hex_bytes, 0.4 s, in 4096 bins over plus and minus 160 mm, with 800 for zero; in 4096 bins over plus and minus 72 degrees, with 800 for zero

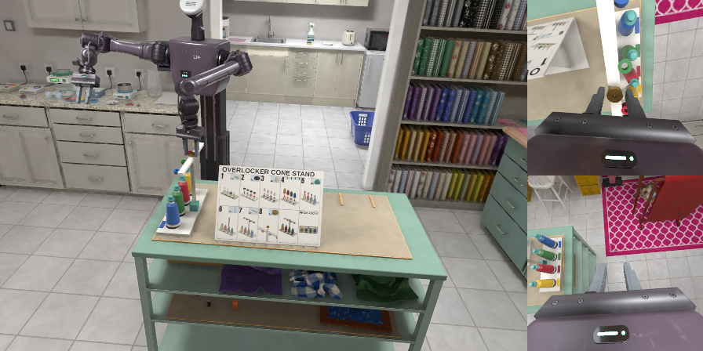R -791 536 1692, -5 82 -57, -100 -1 8, 30. L -285 697 1522, 0 100 0, -95 0 30, 38. Base. Camera 1808, 2 46 89, 100 -4 0

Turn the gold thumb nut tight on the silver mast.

800800800800800800B9B8008068047FE7FB300A82800800800
